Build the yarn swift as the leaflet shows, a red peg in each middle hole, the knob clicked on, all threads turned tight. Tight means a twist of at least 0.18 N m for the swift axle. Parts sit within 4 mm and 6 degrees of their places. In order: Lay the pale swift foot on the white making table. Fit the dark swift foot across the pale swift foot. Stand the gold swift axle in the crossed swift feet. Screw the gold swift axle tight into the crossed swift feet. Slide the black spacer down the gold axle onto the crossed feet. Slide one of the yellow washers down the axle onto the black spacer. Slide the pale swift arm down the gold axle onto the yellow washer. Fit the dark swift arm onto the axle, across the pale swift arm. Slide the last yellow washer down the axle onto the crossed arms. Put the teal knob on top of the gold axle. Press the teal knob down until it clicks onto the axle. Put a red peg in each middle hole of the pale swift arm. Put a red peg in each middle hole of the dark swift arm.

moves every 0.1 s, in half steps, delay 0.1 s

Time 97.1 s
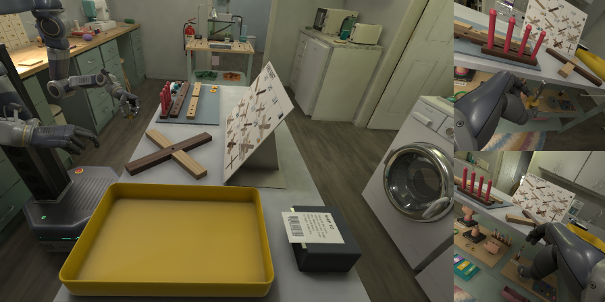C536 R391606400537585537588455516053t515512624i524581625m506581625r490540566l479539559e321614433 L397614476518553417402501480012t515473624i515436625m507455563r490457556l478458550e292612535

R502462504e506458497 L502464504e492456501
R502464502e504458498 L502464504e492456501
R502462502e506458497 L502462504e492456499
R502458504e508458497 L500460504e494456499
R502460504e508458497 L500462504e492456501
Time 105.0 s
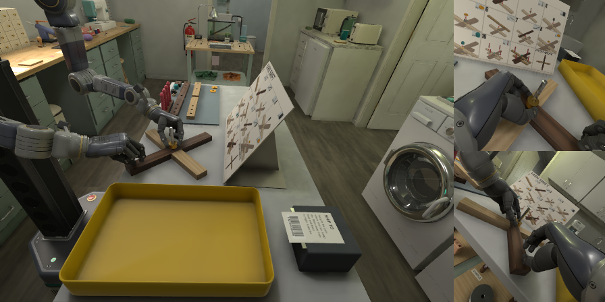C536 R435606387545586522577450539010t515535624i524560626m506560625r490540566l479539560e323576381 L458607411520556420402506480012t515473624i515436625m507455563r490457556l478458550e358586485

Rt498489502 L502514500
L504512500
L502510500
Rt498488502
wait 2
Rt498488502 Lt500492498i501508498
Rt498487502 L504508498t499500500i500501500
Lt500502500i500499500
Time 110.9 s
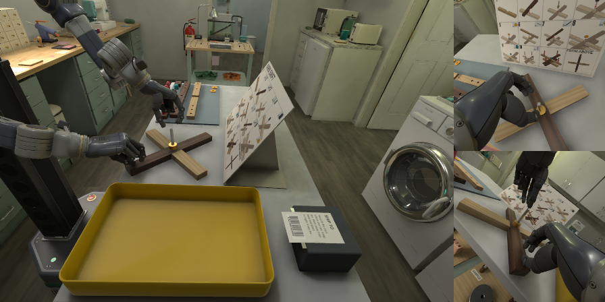C536 R435606386545586522577450539012t515533624i524560626m506560625r490540566l479539560e323576381 L457587413517594471426493433041t515481625i523425625m506425625r490460567l479461559e401572471

L506498485520480516500
Rt498490502 L511496487518484514500r500500499e507476441
L511496489516484512500e470492421
L509498489516484514500e446496404
L507502491518484514500e447488408
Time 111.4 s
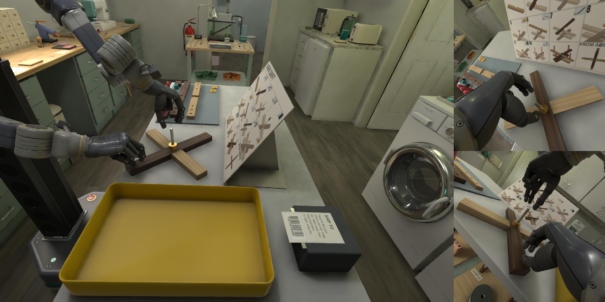C536 R435606386545586522577450539011t515534625i524560626m506560625r490540566l479539560e323576381 L458585411507599490440496420041t515482625i523425625m506425625r490460566l479461559e401565451

Rt498489501 L507504493515486510500e464484432
L505504495511490507500e475490459
L506504497
L506504499502498502500
hold
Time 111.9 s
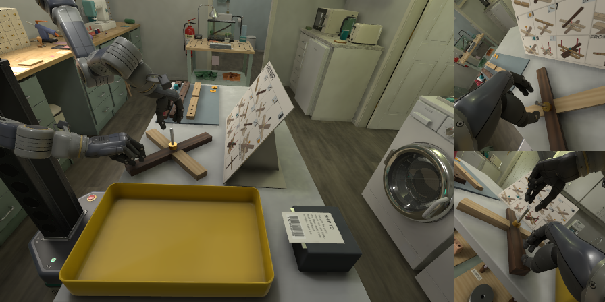C536 R435606386545586522577450539011t515534624i524560626m506560625r490540566l479539560e323576381 L458585410500600500447500415041t515482625i523425625m506425625r490460566l479461559e397560441

Rt498489502
hold
hold
hold
L506502499
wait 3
L506516497
L506530497
L506540499
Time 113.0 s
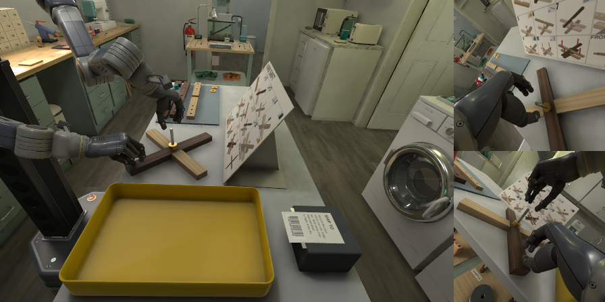C536 R435606386545586522577450539011t515534624i524560626m506560625r490540566l479539560e323576381 L458587410500600500448500415041t515482625i523425625m506425625r490460566l479461559e397560441

L506546499
L504552500
L504552498
L506550497
L506548499
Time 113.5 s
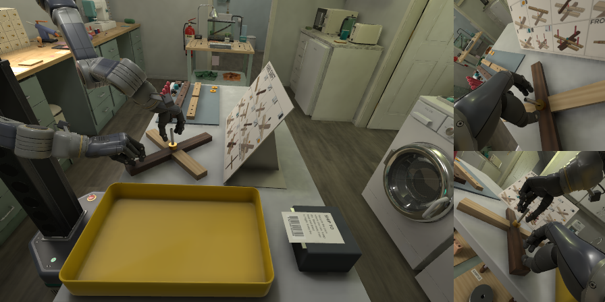C536 R435606386545586522577450539011t515534624i524560626m506560625r490540566l479539560e323576381 L458598410500600500448500415041t515482625i523425625m506425625r490460566l479461559e395563442

L506544499
Rt497490503 L506534497
L504520498
L504510500
hold
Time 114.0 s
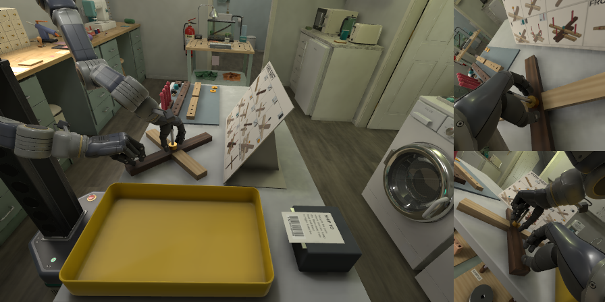C536 R435606386545586522577450539011t515534625i524560626m506560625r490540566l479539560e323576381 L458606410500600500448500415041t515482625i523425625m506425625r490460566l479461559e394564443

Rt498489501
Rt498488501 Lt500495499i500503500m500503500
L506504497i500504500m500504500
Lt500495500i500504500m500504500
Li500504500m500504500
Lt500497500i500504500m500504500
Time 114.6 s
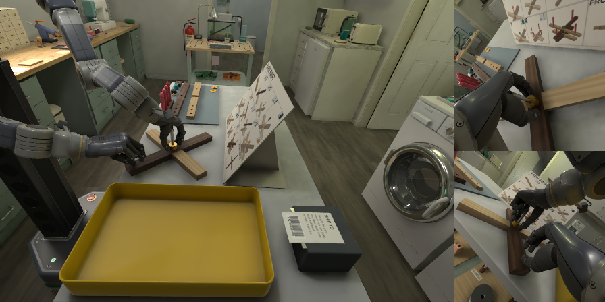C536 R435606386545586522577450539011t515534624i524560626m506560625r490540566l479539560e323576381 L458606410500600500448500415031t515476624i523430625m506430625r490460566l479461559e394564443

Rt497488502 Lt500496500i500504500m500504500
L506506497500508500500t500496500i500504500m500504500
L506506499498544500500t500496500i500504500m500504500
L504504500498584500500t500496500i500504500m500499500
L502504500500602500500t500501500i500504500m500499500
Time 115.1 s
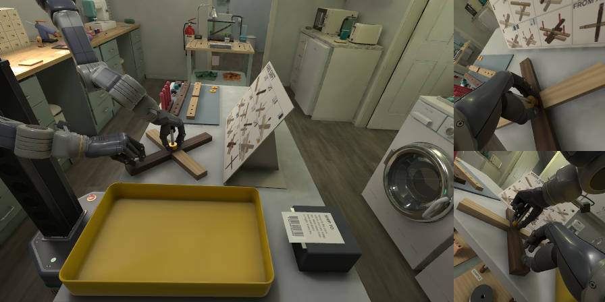C536 R435606386545586522577450539011t515534624i524560626m506560625r490540566l479539560e323576381 L458606409500600499423499436023t516473625i523435625m506434625r490460566l479461559e390571450

Rt497488501 L504504500500606500500t500496499i500501500m500503499
L504504500500606500500t500487496i499505498m500507498r500500498l500500498
L504504500500606498500t501479494i499508497m499510497r500500497
Rt498488502 L504504500500606498500t501479493i499509497m499510496r500500497l501500497
L506502499500606500500t500479493i499509497r500500497
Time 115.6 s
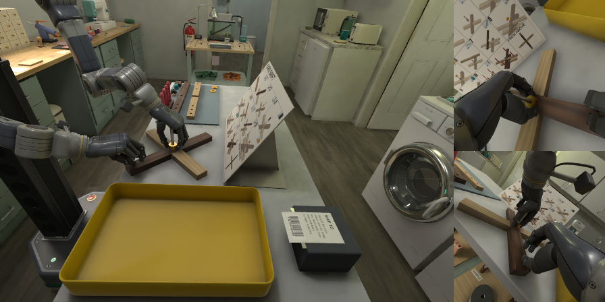C536 R435606387545586522577450539012t515533624i524560626m506560625r490540566l479539560e323576381 L458606409500600500404500529020t517471624i524436625m506435625r490460563l479461557e382581468

L506504499498606500500m500510496r500500497l501499498
Rt498489502 L508504499498606500500r500500497l500500498
L508502499498608500500r500500497l500500498
Rt499489502 L508502499500608500500
L508502499500606502500r500499497l500499498
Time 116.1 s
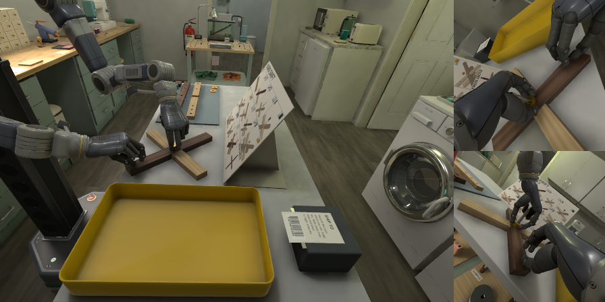C536 R435606387545586522577450539012t515533624i524560626m506560625r490540566l479539560e323576381 L458607410501600500472500596019t517471624i524437625m506435625r490460559l479460554e393577472

Rt499490503 L508502497500606502500
L510504497498608502500
L512504497498600502500t499480493r500499499l500499499
L512502497498562500500
L510502497500524500500
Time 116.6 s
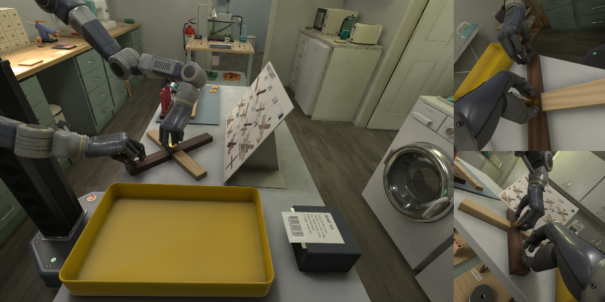C536 R435606386545586522577450539011t515534625i524560626m506560625r490540566l479539560e323576381 L458607410500600500554500584019t517471624i524437625m506435625r490459557l478459552e414558466

Lt498484495i498507498m500509497r499499499
Rt499489501 L510504497t498487496i499506498m501507497
Lt498487496r500499499
Lr500499499
hold
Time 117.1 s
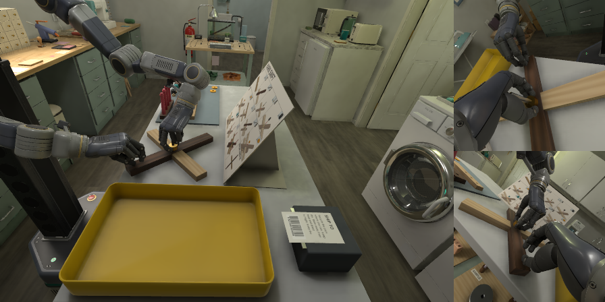C536 R435606386545586522577450539011t515534624i524560626m506560625r490540566l479539560e323576381 L458607409500600500556500583020t516471624i524437625m507435625r490458556l478459551e414558465

Rt499489502
L508502497
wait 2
L508502497t499489497i499504499m499506498
L508500497500498500500t500496499i500501499m500502499
Lt500501500i500499500m500499500
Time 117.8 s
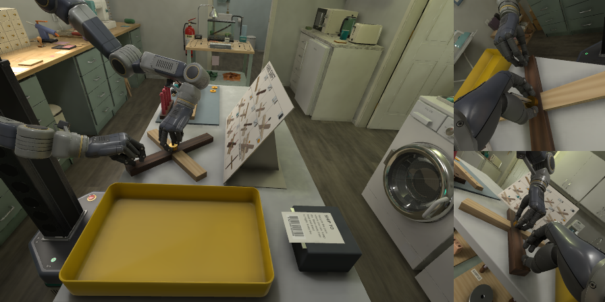C536 R435606386545586522577450539011t515534624i524560626m506560625r490540566l479539560e323576381 L458606409500600500555500584021t515472624i524437625m506434625r490457556l478459551e414558466

L508500499500492500500t500502500i500498500m501498500
L506502499500456502500t500503500i500497500m500497500
L504506502500418502500t500504500i500496500m500496500
L502508502500398500500m500497500
L504504500500394500500i500497501r500501504l500501502e391580519
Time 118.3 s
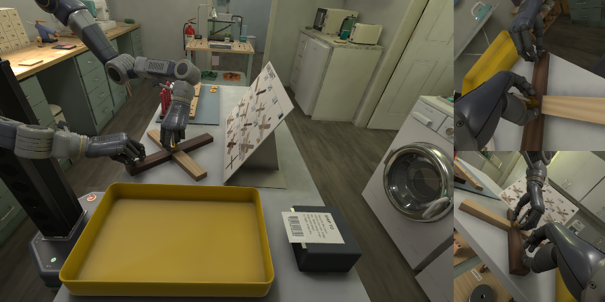C536 R435606386545586522577450539011t515534624i524560626m506560625r490540566l479539560e323576381 L458606410500600501506499600030t515477624i524432625m507430625r490457556l478459551e402571471

L506502499500394500500i500497501l501502505
Rt500489503 L506502499500394500500r500502507l500501504
L504502498500394500500
L504504498500396500500m499500500r500501504l500500502
L506504497500396500500
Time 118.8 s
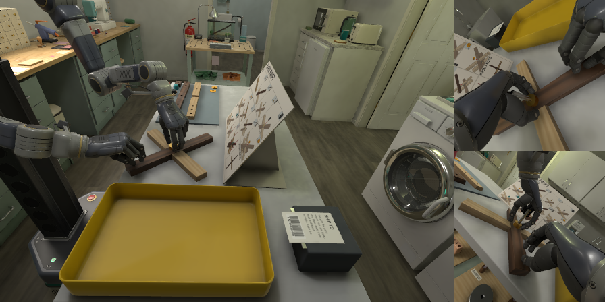C536 R435606386545586522577450539011t515534625i524560626m506560625r490540566l479539560e323576381 L458606410500600500420500560033t515477624i524429626m507429625r490460564l478460556e384581471

L506504497500394500500
L506504497500394500500l501500501
L506504497502394500500i499500500r500500501l501500501
Rt500488501 L506502497502394500500l500500501
L504502498502394502500r500500501l500500501
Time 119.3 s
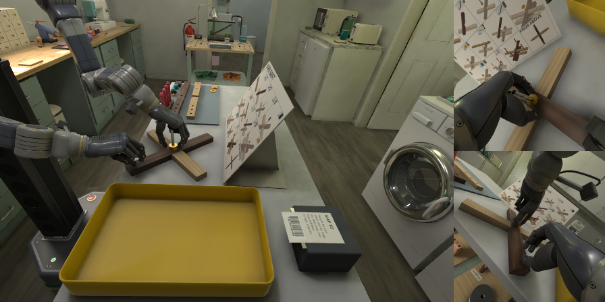C536 R435606386545586522577450539011t515534625i524560626m506560625r490540566l479539560e323576381 L458606410500600499406500467033t515477624i524429626m506429625r490460565l479460558e386577458

L504504498502394502500
Rt499488502 L504504496502400500500t500496500i500505500m500504500l501501501
L505504493500438500500t500495500m500505500
L509506493i500506500m500505500
Lt500496500i500506500m500505500
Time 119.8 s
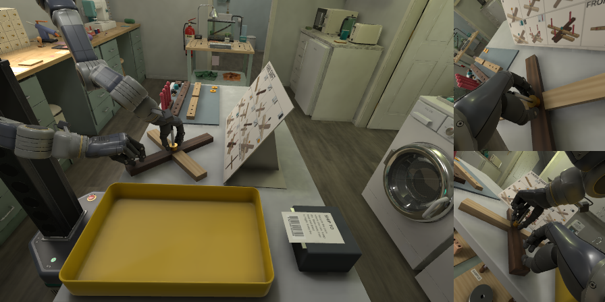C536 R435606386545586522577450539011t515534624i524560626m506560625r490540566l479539560e323576381 L458606409500600500447500415025t515474624i523434626m506434625r490460566l479461559e394564443

Lt500501500i500501500m500505500
Lm500502500
L504506498500508500500t501492498i499505498m500503498r500500499
L504506498500544500500t501484496i499510497m500506497r500500497l500500498
L504504500500584500500m500507497l501500497
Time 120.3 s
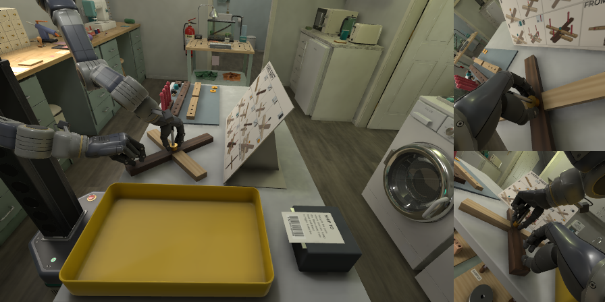C536 R435606386545586522577450539011t515534624i524560626m506560625r490540566l479539560e323576381 L459606409500600500436500423021t515472624i523436625m506436625r490460565l479461559e393567446

Rt499489502 L504504500500602500500t501485496r500500497
L504504500500606500500t501484495i499509497m500507497r500500497l501499497
L504504500500606500500t501482495i498510497m500508497r500500497
L504504500500606500500t501480494i498511497m500509497r500500497l500500498
L504504500500606500500r500500497l500500498
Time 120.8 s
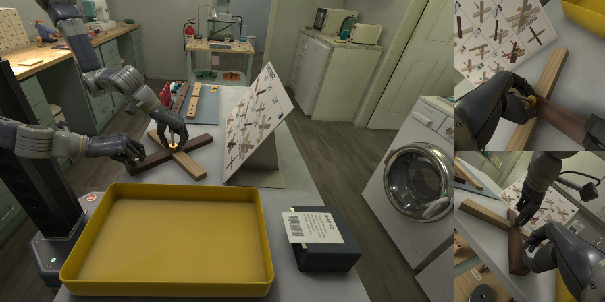C536 R435606386545586522577450539011t515534624i524560626m506560625r490540566l479539560e323576381 L459606409499600500401499510020t515472624i524436625m506437625r490460560l479460554e384580465

L504504500500606500500l500500498
L504504500500608498500i498512496r500499498l500499498
Rt500490503 L504504498500608500500
L504504498500606500500
L504504498500608500500r499499499l500499499
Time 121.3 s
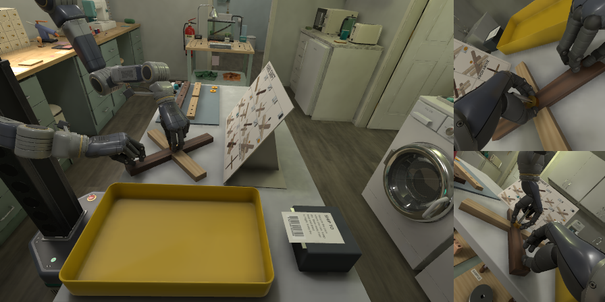C536 R435606386545586522577450539011t515534625i524560626m506560625r490540566l479539560e323576381 L459606409500600500454500589020t515472624i524437625m506437625r490459557l479460552e391578472

L504504498500608500500
L506504497500608500500
Rt499489501 L506504497498606500500r500498499l500499500
L510504497498598500500
L510504497500562500500
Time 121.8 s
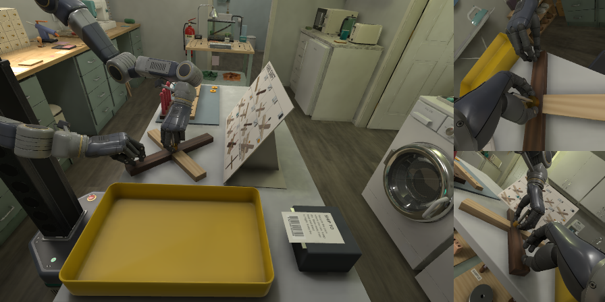C536 R435606386545586522577450539011t515534624i524560626m506560625r490540566l479539560e323576381 L459606409500600500547500588020t515472624i523437625m506437625r490457556l478458551e413560466

L510504497500524500500
Rt499489502
hold
Lt501484495i499508497m500506497
L510504499500498500500t500495499i500503499m500502499
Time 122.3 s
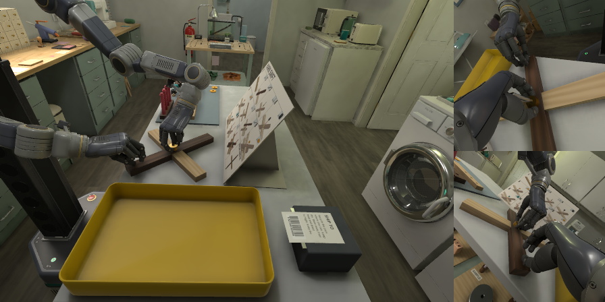C536 R435606386545586522577450539011t515534624i524560626m506560625r490540566l479539560e323576381 L459606409501600500556500583020t515472624i524437625m506437625r490457556l478458551e415557465

L508502499t500501500i500499500m500499500
Lt500502500i500498500m500498500
L508504499500492502500t500503500i499497500m500497500
L506506499500456502500t500504500i500496500m500496500
L504506500500416502500t500504500i500495500m500495500r500502503l501502503
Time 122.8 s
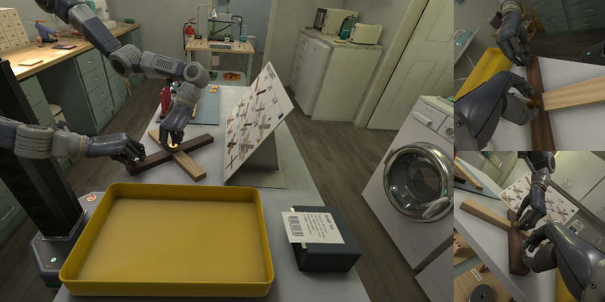C536 R435606386545586522577450539011t515534624i524560626m506560625r490540566l479539560e323576381 L459606409500600500544500590028t515476624i523433625m506433625r490457556l478458551e412561467

L504504502500398500500t500502500m500496500r500502506l500501503
L504502502500394500500r500500505l500501504
L506502499500394500500i500499500r500500503l500501502
L506502497500394500500r500500502l500500502
Rt500489502 L506502497500394500500r500500502l501502503
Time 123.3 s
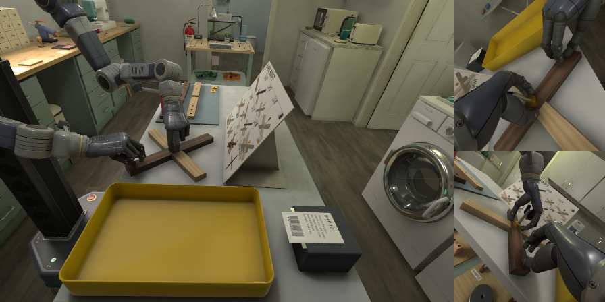C536 R435606386545586522577450539011t515534624i524560626m506560625r490540566l479539560e323576381 L458606409500600500450499587034t515478624i524429625m506429625r490459562l478460556e390578472

L506502497500394500500r500500502
L504504498500394500500r500500502l501501503
L506504497500394500500
L506504497502394500500r500501501
L506502497502394500500r500501501
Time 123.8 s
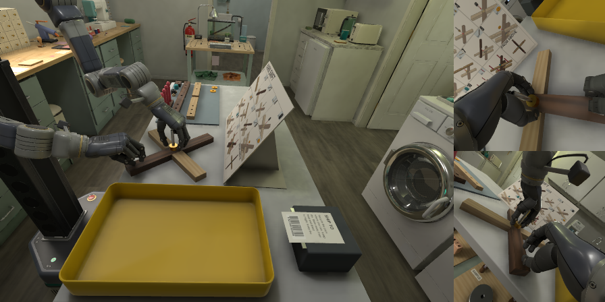C536 R435606386545586522577450539011t515534624i524560626m506560625r490540566l479539560e323576381 L458606409499600499400499506034t515478624i524429625m506429625r490459565l479461559e384580466

L506502497502394500500
L505502495502394500500
Rt500489502 L504502496502394502500
L504502496502400502500t500496500i500504500m500504500
L505504495502438500500t500495500i500505500m500505500
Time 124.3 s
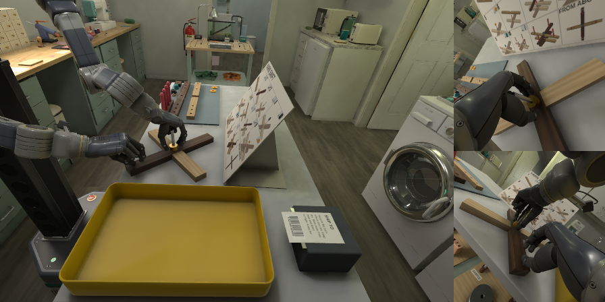C536 R435606386545586522577450539011t515534624i524560626m506560625r490540566l479539560e323576381 L459606409500600499439499421032t515477624i524430625m506430625r490460566l479461560e394566445

L507506495t500495500i500505500m500505500
Lt500496500i500505500m500505500
Lt500496500i500505500m500505500
Lt500500499i500501500m500501500
L506506497500508500500t501492498i499503499m500504498r500500499l500500499
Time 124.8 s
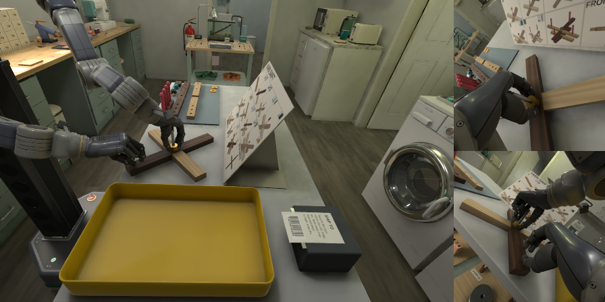C536 R435606386545586522577450539011t515534624i524560626m506560625r490540566l479539560e323576381 L459606409500600500447500415023t515473625i524435626m506435626r490460566l479461560e395563443

L506506497500544500500t501484495i499507497m500507496r500500497l500500498
L504504500500584500500t502478494i499510497m499510496l501500497
L502504500500602500500r500500497
L504504500500606500500r500500497l501499497
L504504502500606502500t501481494i498510497m500510496r500500497
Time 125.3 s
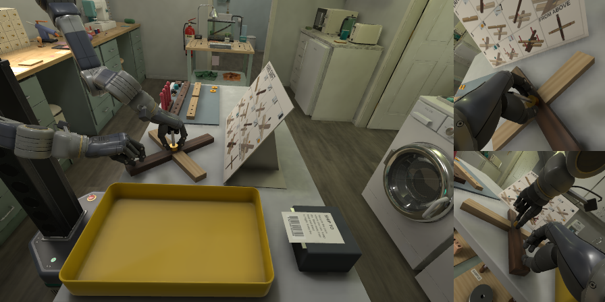C536 R435606386545586522577450539011t515534624i524560626m506560625r490540566l479539560e323576381 L459606408500600500404500471020t516471624i524436625m505436625r490460562l479461556e387576459

L504504502500606500500r500500497l500500498
L504504500500606500500t500481494r500499497l500500498
L504504500500606500500
L504504500498608500500
L504504500498608500500r499499498l500499498
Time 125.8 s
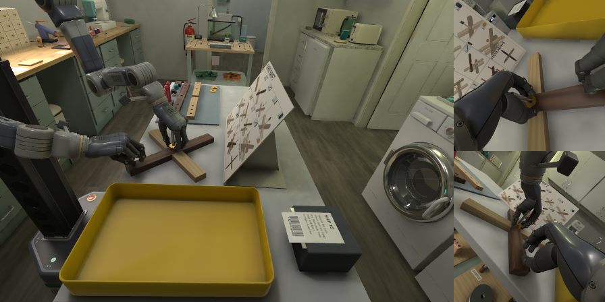C536 R435606386545586522577450539011t515534624i524560626m506560625r490540566l479539560e323576381 L459607409500600500423500564020t516471624i524436625m505436625r490459558l479460553e385580471

L506504499500606500500
L506504497500606500500e550476498
L506504497500608500500t499481494r500498499l500499499
L506504497498608500500
L508504497498608500500
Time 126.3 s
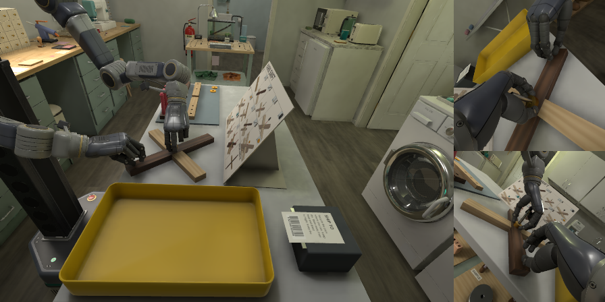C536 R435606386545586522577450539011t515534624i524560626m506560625r490540566l479539560e323576381 L459607409500600500512500599020t515471624i524436625m505436625r490457556l478459551e404569470

L510504497500600500500
L509504495500562500500
hold
hold
hold
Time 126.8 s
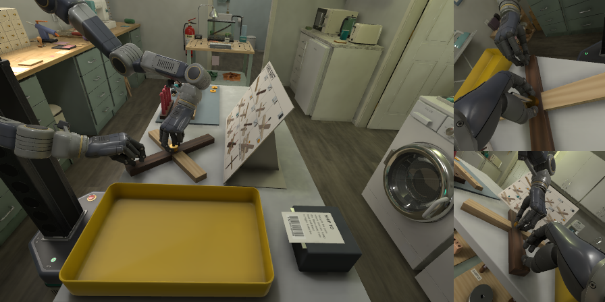C536 R435606386545586522577450539011t515534624i524560626m506560625r490540566l479539560e323576381 L459607408500600500556500583020t515471624i524436625m505436625r490457556l478459551e415556464

Lt500490497i499505498m500505498
L510502497t501500500i500501500m500501500
Lt500501500i500498500m500499500
L508504499500492500500t500502500i500497500m500497500
L506504501500456500500t500503500i500496500m500496500
L504506502500416502500t500504500i500495500m500495500r500501502l500501501
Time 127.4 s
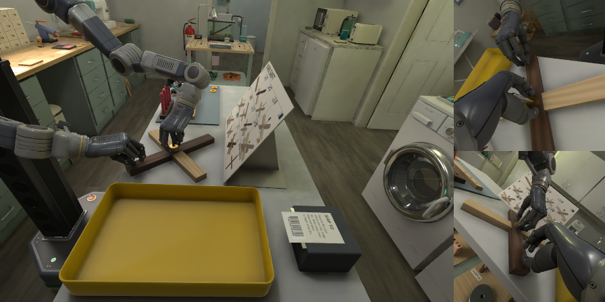C536 R435606386545586522577450539011t515534624i524560626m506560625r490540566l479539560e323576381 L459606408501600500550500586025t515474624i524434625m505433625r490457556l478459551e412561467

L504506502500398502500r500504504l501502505
L504504502500394500500m501498500r500501505l500501504
L506502499500394500500r500501503l500501503
L504502498500394500500i500499500r500499504l500500503
L504502498500394500500
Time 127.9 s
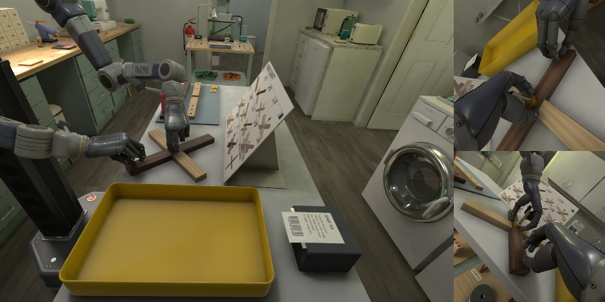C536 R435606386545586522577450539011t515534624i524560626m506560625r490540566l479539560e323576381 L459606409499600500459499591033t515478624i524429625m506429625r490459561l478461555e390578472

L506502497500394498500r500499503l501499503
Rt500490503 L506502497500394500500r500500502l501500502
L506504497500394500500
L506504497502394500500r500501501
L506504497502394500500r500501501l500501501
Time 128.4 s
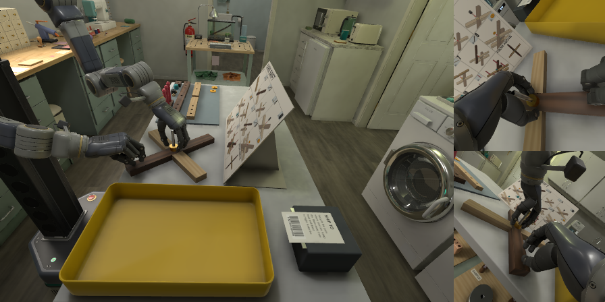C536 R435606386545586522577450539011t515534625i524560626m506560625r490540566l479539560e323576381 L459606409499600499401500516034t515478624i524429625m506429625r490459565l479460559e384580465

Rt500489501 L506502497502392500500
L506502497502392500500
Rt500488501 L506502497502394502500
L506502497502402502500t500495500i500504500m500504500
L505504495502440500500i500505500m500505500
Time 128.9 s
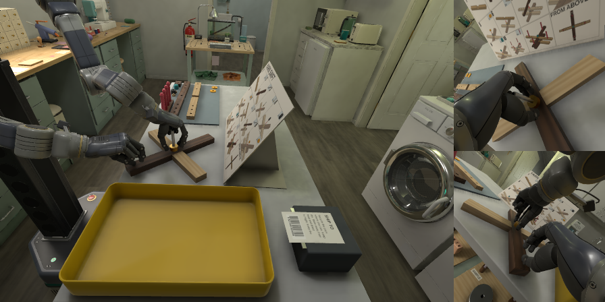C536 R435606386545586522577450539011t515534624i524560626m506560625r490540566l479539560e323576381 L459606409500600499433500426033t515478624i524429625m506429625r490460566l479461560e394566445

L505506493500480500500t500495500m500505500
Lt500495500i500505500m500505500
Lt500495500i500505500m500505500
L506506497500500500500t500501500i500502500m500500499
L506506497500506500500t500492498i499503499m500504498l500499499
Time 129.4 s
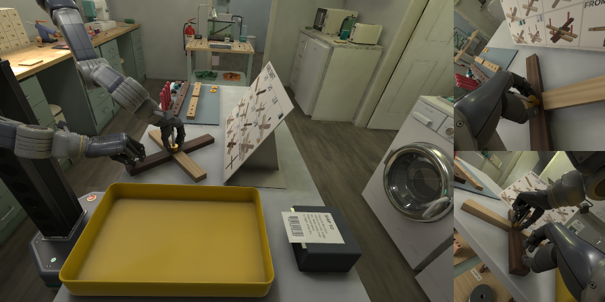C536 R435606386545586522577450539011t515534624i524560626m506560625r490540566l479539560e323576381 L459606408500600500447500415022t515473625i524435626m506435626r490460566l479461560e395563443

L506506497500544500500t501483495i498506498m500508497r500500497l501500497
L506504499500584500500t502477493i498510497m499511496l501500497
L504504500500604500500r500500497l501499497
L504504500500606500500t502478493i499510497m500511496r500500497l501499497
L504504500500606500500r500500497
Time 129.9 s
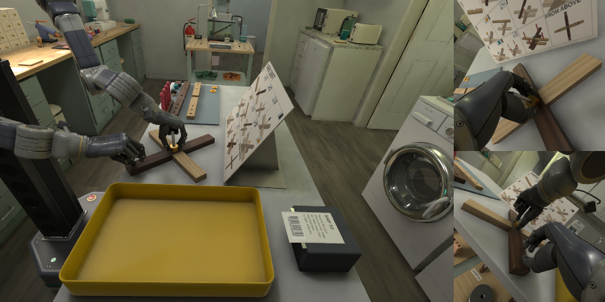C536 R435606386545586522577450539011t515534624i524560626m506560625r490540566l479539560e323576381 L459607408500600500408500462020t516471624i524436625m505436625r490460562l479460556e388576458

L504504500500606500500t501481493i499509497m500510496r500500497l500500498
L504504500500606500500t501478493i498510497r500500497l500500498
L504504500500606500500l500500498
L504504500500608500500t501479493m500511496r500499498l500499498
L504504500500608500500
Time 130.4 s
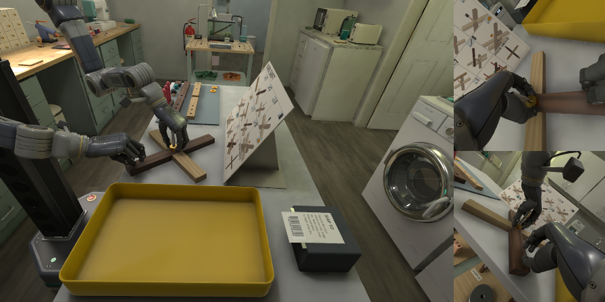C536 R435606386545586522577450539011t515534624i524560626m506560625r490540566l479539560e323576381 L459607408500600500417500556020t516471624i524435625m506436625r490460558l479460553e386580471

L504504498500608500500
L504504498500608500500r499499499l500499499
L504504498500608500500
L504504498498606500500
L506504497498606500500t500479493r500499499
